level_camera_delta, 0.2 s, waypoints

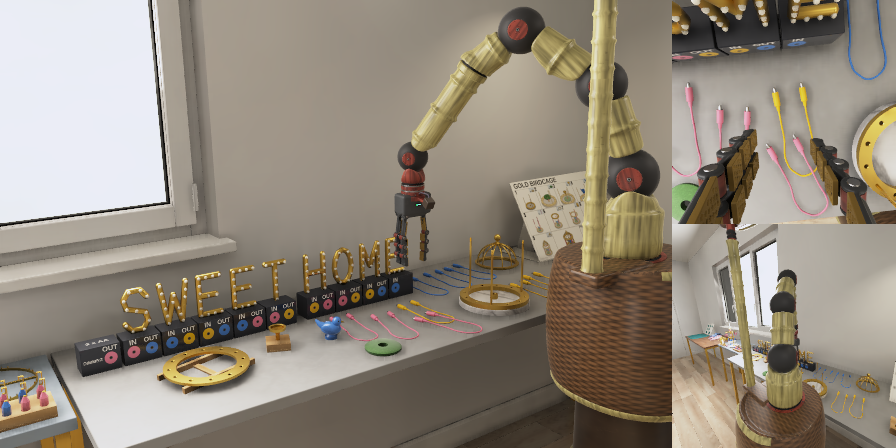R 198 502 1762, 0 100 3, 88 -1 47, 56. Base. Camera 671, -1 22 97, 100 3 0

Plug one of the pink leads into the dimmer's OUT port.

R417566454497497499466 B500500500
